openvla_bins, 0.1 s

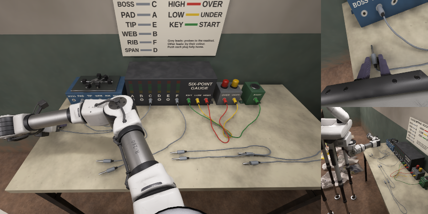R -458 77 698, 7 7 100, 99 9 -8, 23. Base. Head 20 44. Camera 1356, 0 -72 -69

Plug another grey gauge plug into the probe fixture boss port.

128 129 129 128 128 128 52 128 128 128 128 128
